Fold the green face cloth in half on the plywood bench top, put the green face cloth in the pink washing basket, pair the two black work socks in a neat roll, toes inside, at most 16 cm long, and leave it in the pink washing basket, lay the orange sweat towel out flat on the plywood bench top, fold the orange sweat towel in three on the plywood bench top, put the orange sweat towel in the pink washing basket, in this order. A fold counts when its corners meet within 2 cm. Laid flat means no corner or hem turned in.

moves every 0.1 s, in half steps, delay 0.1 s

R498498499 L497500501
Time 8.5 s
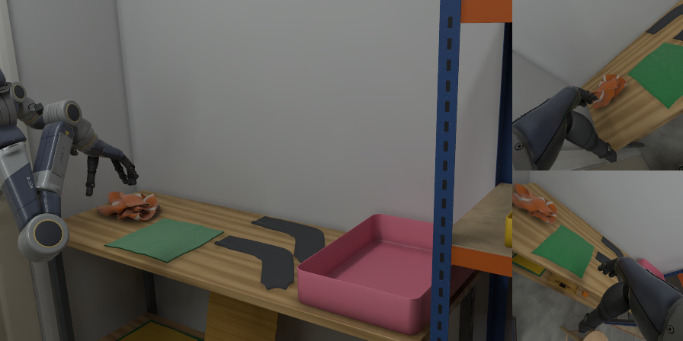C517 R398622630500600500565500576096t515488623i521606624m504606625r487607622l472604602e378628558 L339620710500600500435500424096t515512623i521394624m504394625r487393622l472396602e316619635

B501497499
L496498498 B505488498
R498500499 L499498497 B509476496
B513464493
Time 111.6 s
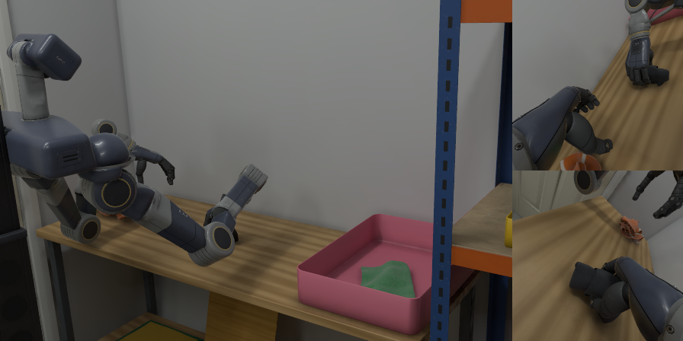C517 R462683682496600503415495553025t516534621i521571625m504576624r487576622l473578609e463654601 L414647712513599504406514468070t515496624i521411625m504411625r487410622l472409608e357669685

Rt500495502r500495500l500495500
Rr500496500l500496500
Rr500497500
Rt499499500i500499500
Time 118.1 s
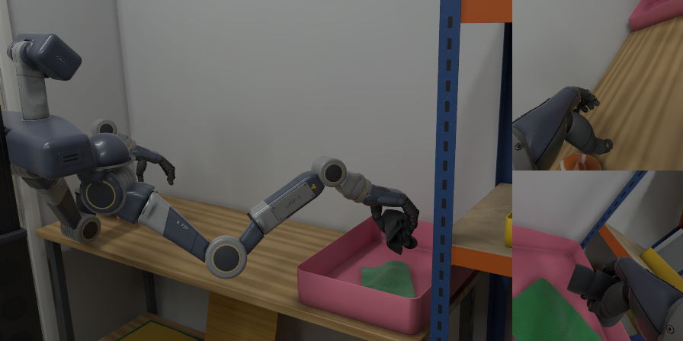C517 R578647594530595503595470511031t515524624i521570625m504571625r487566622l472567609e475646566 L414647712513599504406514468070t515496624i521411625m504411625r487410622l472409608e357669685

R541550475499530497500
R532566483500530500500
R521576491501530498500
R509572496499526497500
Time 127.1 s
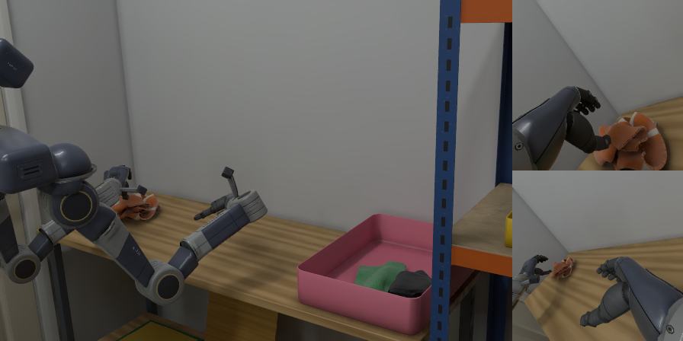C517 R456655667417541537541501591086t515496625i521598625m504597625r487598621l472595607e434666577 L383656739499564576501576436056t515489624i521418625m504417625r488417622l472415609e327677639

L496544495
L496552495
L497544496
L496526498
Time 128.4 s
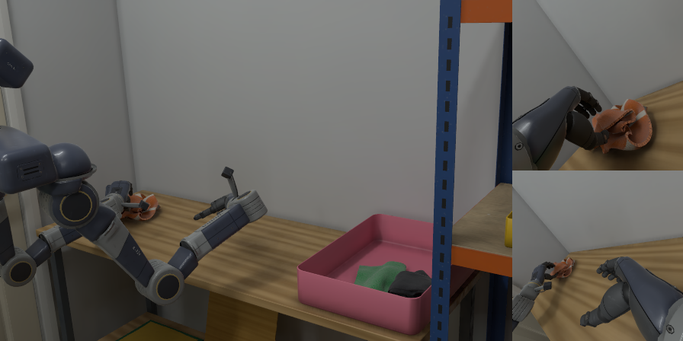C517 R456655666417541537541501591086t515496625i521598625m504597625r487598621l472595607e434666577 L382669742498564577501577436035t515478624i521429625m504428625r488428622l472426609e324678637

L498502524t501487497i500506499m500503499r500505500l500505500
L498502515t500497500i500503500m500503500
L501500507
L501494503t500500501m499500500r500503500l500503500
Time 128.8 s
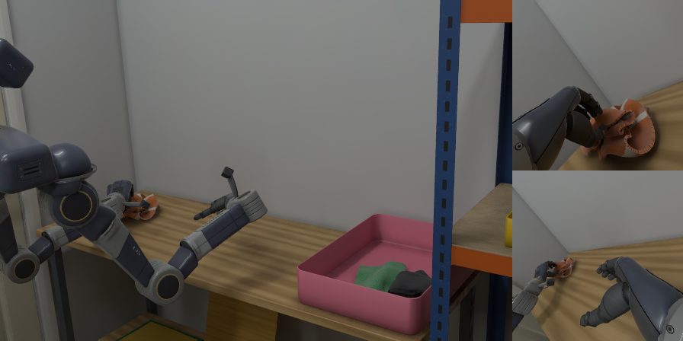C517 R456655666417541537541501591086t515496625i521598625m504597625r487598621l472595607e434666577 L382670747498564577501577436022t516470623i521434625m504433625r488434622l472432609e326677639

L500486500t501484496i500508498m500504499r500504500l500504500
L500482500t500496499i500502500m500501500
L499482502t501490497i500506499m500504499r500504500l501503500
L500482504t499509502i500495501m500499501r500497500l500497500
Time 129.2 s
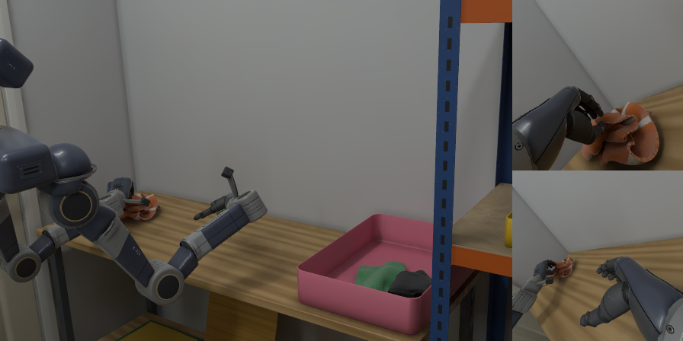C517 R456655666417541537541500591086t515496625i521598625m504597625r487598621l472595607e434666577 L383668747498564577501577436011t516463622i521439624m504435625r488438622l472436609e326677640

L502480508i500496501l500496500
L503478511l500496500
L500480512t500504501
L500484509
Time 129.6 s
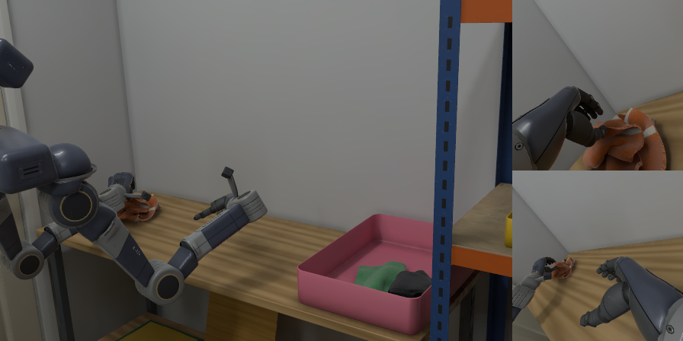C517 R456655666417541537541501591086t515496625i521598625m504597625r487598621l472595607e434666577 L383664750498564577501577436021t515471624i521435625m504435625r488435622l472432609e328676642

L501488507
L500492504
hold
hold
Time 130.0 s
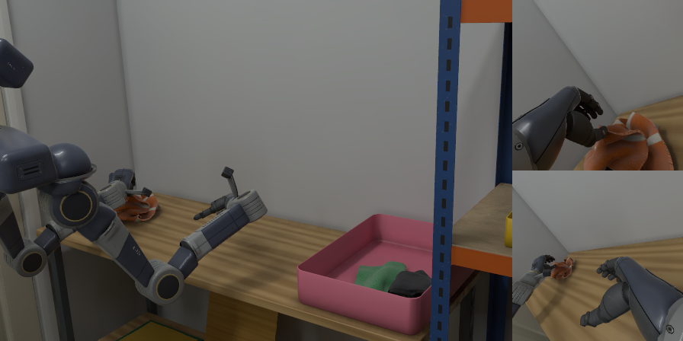C517 R456655666417541537541501591086t515496625i521598625m504597625r487598621l472595607e434666577 L384662751498564577501577436022t515472624i521435626m504434625r488434622l472432609e329675644

hold
hold
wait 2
L506502473
L514506450
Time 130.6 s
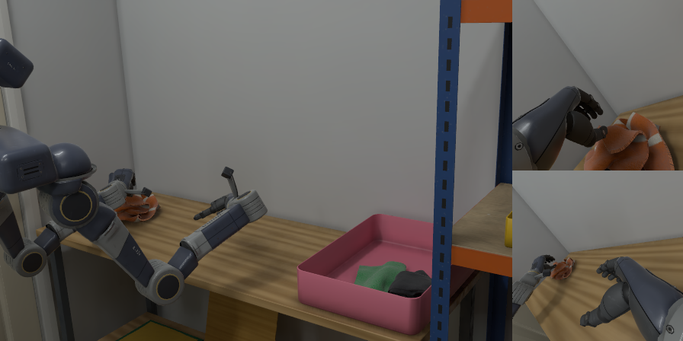C517 R456655666417541537541501591086t515496625i521598625m504597625r487598621l472595607e434666577 L384661751498564577501577436022t515472624i521435626m504434625r488434622l472432609e329675644

L516516447
L512526461
L505534482
L499536502
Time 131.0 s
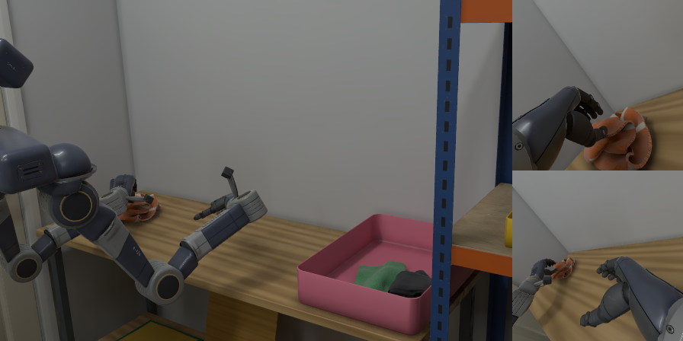C517 R456655666417541537541500591086t515496625i521598625m504597625r487598621l472595607e434666577 L387665742498564577501577436022t515472624i521435626m504434625r488434622l472432609e327677639

L495532513
L493524517
L494514519
L494506519
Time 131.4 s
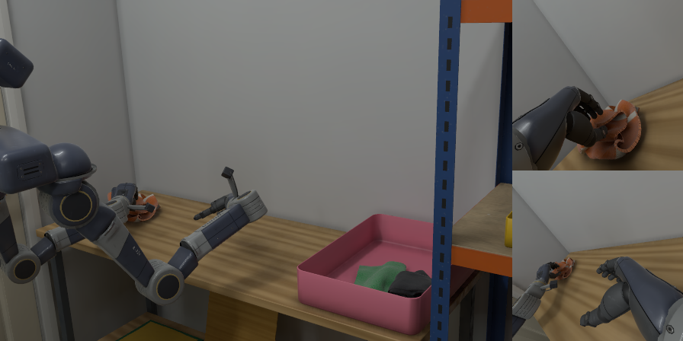C517 R456655666417541537541501591086t515496625i521598625m504597625r487598621l472595607e434666577 L386672744498564577501577436022t515472624i521435626m504434625r488434622l472432609e327677639

L492500518
L491498520
L491492520
L494488519
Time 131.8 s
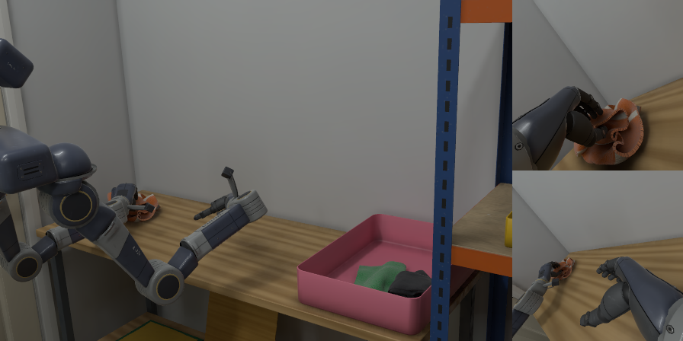C517 R456655666417541537541500591086t515496625i521598625m504597625r487598621l472595607e434666577 L385673748498564577501577436022t515472624i521435626m504434625r488434622l472432609e327676641

L496484516
L497480514
L496482511
L496488507
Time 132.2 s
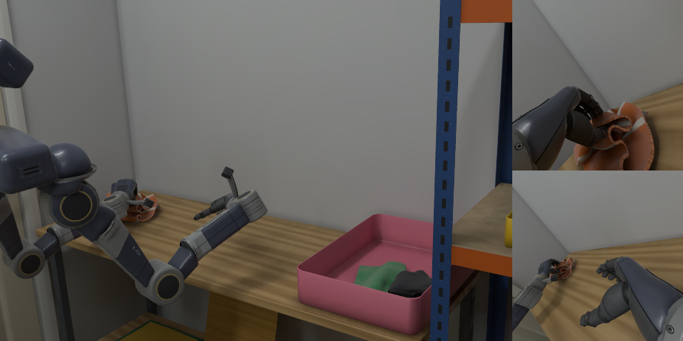C517 R456655666417541537541501591086t515496625i521598625m504597625r487598621l472595607e434666577 L384670752498564577501577436022t515472624i521435626m504434625r488434622l472432609e328675643

hold
L498496499
hold
hold
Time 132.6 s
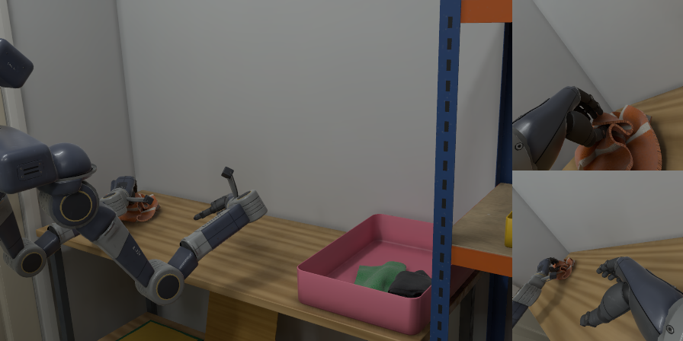C517 R456655666417541537541501591086t515496625i521598625m504597625r487598621l472595607e434666577 L384668753498564577501577436022t515472624i521435626m504434625r488434622l472432609e329675644

L498498495t500495500i500505500m500504500r500504500l500504500
L498498492m500505500r500505500l500505500
L499496493t500495500i500506500m500505500r500505500l500505500
L499494493t500495500i500506500m500505500r500505500l500505500
L498494495t500496500i500506500m500505500r500505500l500505500
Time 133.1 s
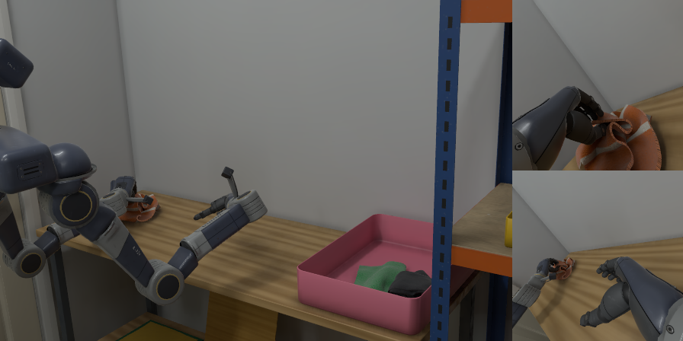C517 R456655666417541537541501591086t515496625i521598625m504597625r487598621l472595607e434666577 L384668752498564577501577436013t515468624i521439626m504439625r488439622l472437609e329675644

L498496495t500496500i500506500m500505500r500505500l500505500
Lt500496500i500506500m500506500r500506500l500505500
L497496496t500495500i500506499m500506500r500506500l500505500
L496478495t500495500i500507499m500506500r500506500l500506500
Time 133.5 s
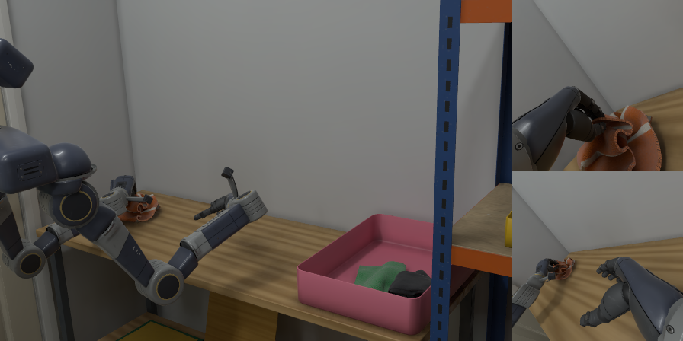C517 R456655666417541537541501591086t515496625i521598625m504597625r487598621l472595607e434666577 L384667751498564577501577436003t515463625i521446626m504445626r488445622l472443609e328675643

L497460494t500493499i500507498m500506499r500506500l500506500
L497452494t500493499i500505498m500503499l501505500
L496458495t501482493i499510496m500505497
L496474498t503467486i497517493m501509495
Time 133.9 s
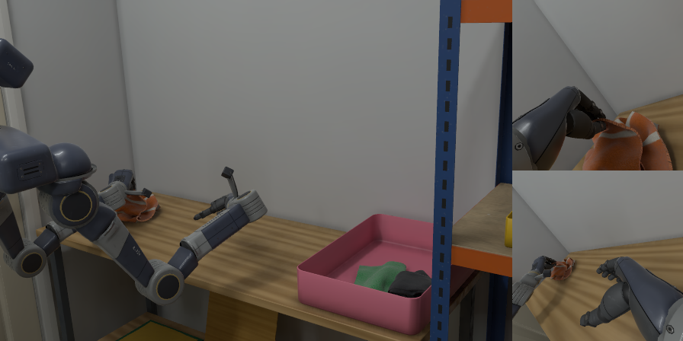C517 R456655666417541537541501591086t515496625i521598625m504597625r487598621l472595607e434666577 L384661751498564577501577436000t515463626i522449626m504449626r487452622l472450609e329675644

L498490499t505457477i497522489m501512493
hold
Li494520490
Lt505461478
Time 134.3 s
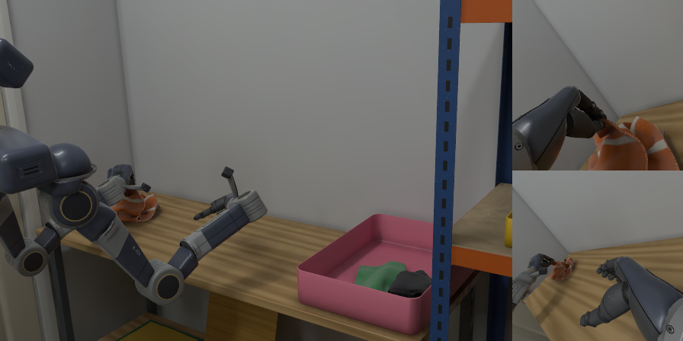C517 R456655666417541537541501591086t515496625i521598625m504597625r487598621l472595607e434666577 L383658750498564577501577436000t515460625i522450626m505449626r487453622l473451609e330675645

hold
Li496522489
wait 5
R498500499t500501500i500498500m500497500r500497500l500496502 L499492497500502500500
R498502499t500510500i500489500m500489500r500489500l500494502 L500482496503506499500
R496504498t500511500i500488500m500488500r500488500 L498472495505508498500
R496506498t500510500i500490500m500495500r500495500l500495501 L499466493505512498500
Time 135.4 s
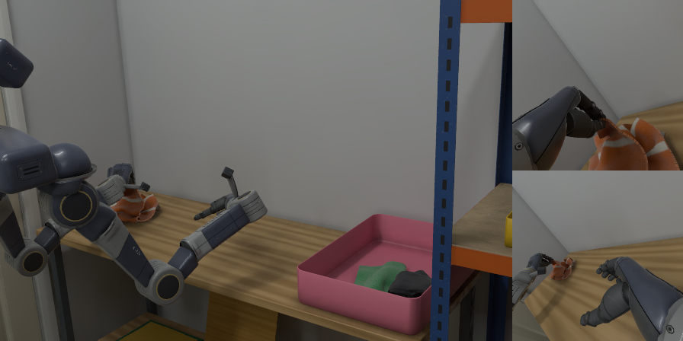C517 R456655667417541537541501591080t515499625i521594626m504594625r487594621l472592608e434666577 L384656750500563577500577437000t515460625i522450626m506449626r487453622l473451609e329675645

R497508496t500502499m500496500r500496500 L501456489505516498500
R497508496t500502500 L504446489507518499500
R498508499i500499500m500499500 L505434487510522499500
R498508499t500509500i500494500m500497500 L507424483511526497500
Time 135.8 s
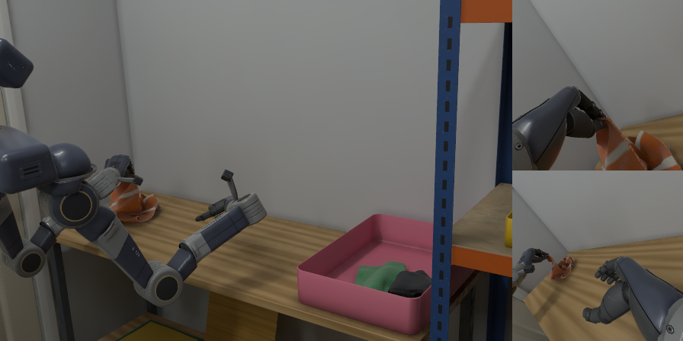C517 R456657666417541537541501591063t516507624i521584626m504586625r487586621l473587609e433667577 L385647749509560580494580440000t515460625i522450626m506449626r487453622l473451609e328675644

R496508498t500502500i500499500m500499500 L509416480509530496500
R496506498t500508500i500496500m500497500 L512408479509532496500
R496506498t499497500i500503500m500501500 L513402477509534496500e484480550
Rm500501500 L516400475508536498500
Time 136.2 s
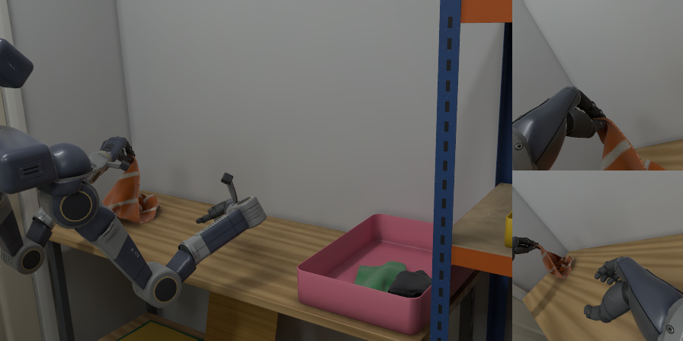C517 R456659666417541537541500591055t516512625i521582626m504584625r487585621l472587609e433667576 L388629745527554580484584449000t515459625i522450626m506449626r487453622l473451609e326674648

R499502497 L517400473506536497500
L521400470506536497500
L524400470505536496500
L524400470505538496500
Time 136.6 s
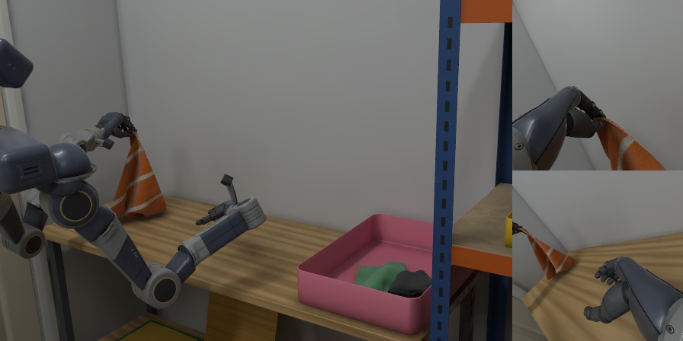C517 R456660666417541537541501591059t515510625i521584626m504584625r487585621l472587609e432667576 L393607739548549573474587459000t515459625i522449626m506449626r487453622l473451609e323667663

L524402470503538495500
L524402470503538495500
L525404468503538495500
L523404467503538495500
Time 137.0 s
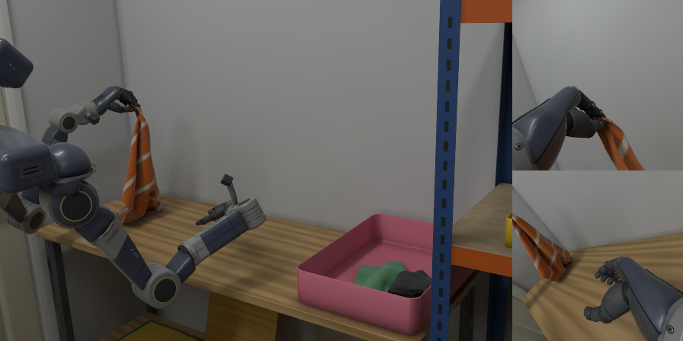C517 R456660666417541537541501591059t515510625i521584626m504584625r487585621l472587609e432667576 L399585732568545558466589470000t515459625i522449626m506449625r487453622l473451609e320653678

L523406467503536495500
L521410466503536495500
L517418461503536495500
L509426455503536495500e508442523
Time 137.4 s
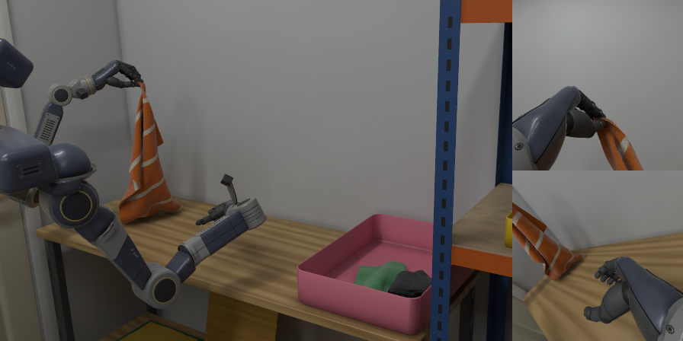C517 R456660666417541537541501591059t515510625i521584626m504584625r487585621l472587609e432667576 L405565725583542538462591482000t515459625i522449626m506450625r487453622l473451609e320637688

L503434449500534496500
L497444448500530496500
L491454450502526496500
L489462453501524498500
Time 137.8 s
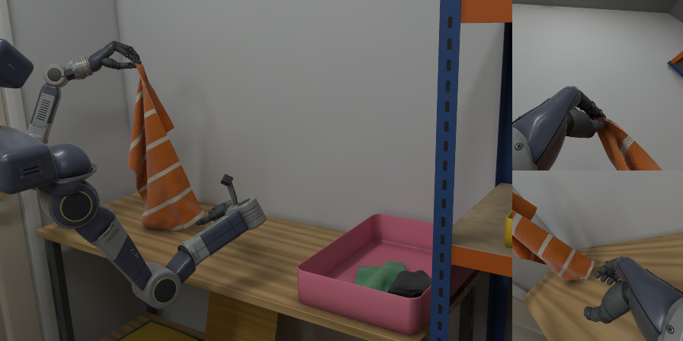C517 R456660666417541537541501591059t515510625i521584626m504584625r487585621l472587609e433668576 L406551714591539517462592492000t515459625i522449626m506450625r487453622l473451609e322626692

L488470455501520498500
L486480458501516498500
L482488463499512497500
L482494467500508500500
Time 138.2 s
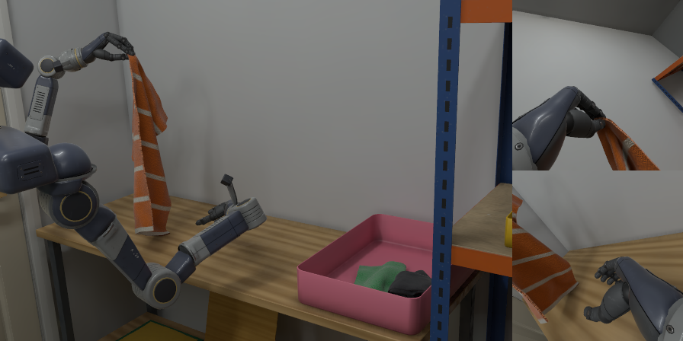C517 R456660666417541537541501591059t515510625i521584626m504584625r487585621l472587609e433667576 L404545704593538503462593499000t515459625i522449626m506450625r487453622l473451609e324622692

L486496476500506500500
L489498483
L495500488500502500500
hold
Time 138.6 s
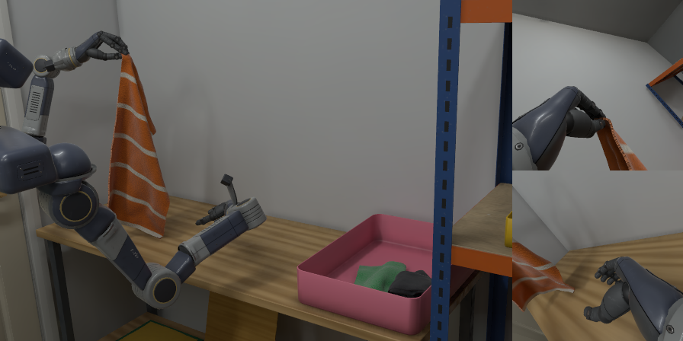C517 R456660666417541537541501591059t515510625i521584626m504584625r487585621l472587609e433667576 L401544699593537499463593500000t515459625i522449626m506450625r487453622l473451609e323623692

L499498497
hold
hold
hold
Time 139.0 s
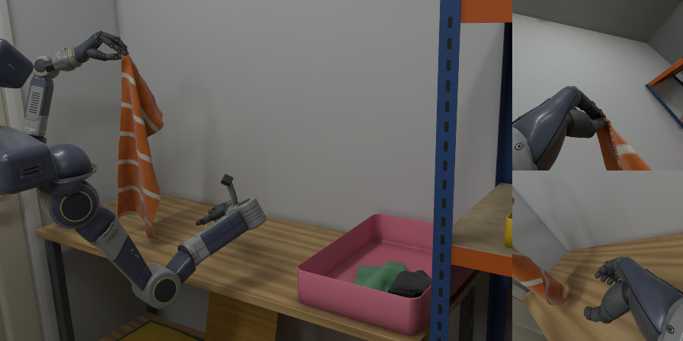C517 R456660666417541537541501591059t515510625i521584626m504584625r487585621l472587609e433667576 L401544699593538498462593500000t515459625i522449626m506450625r487453622l473451609e323623692

hold
L498498495
hold
hold
